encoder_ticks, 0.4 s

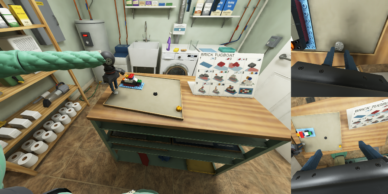R joints 130 36 -101 82 -60 107 -133, 787 -207 488, 0 0 -100, 0 -100 0, 110. L joints 106 56 -107 115 96 -83 -52, 700 276 59, 0 0 -100, -94 33 0, 29. Torso joints 562. Camera 147 8 470, 75 6 -65, 8 -100 0
3523,2458,897,2976,1362,3263,533,110,3249,2688,835,3360,3135,1105,1460,29,562

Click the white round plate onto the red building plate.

3523,2457,897,2976,1362,3263,533,110,3239,2686,832,3360,3125,1113,1462,29,562
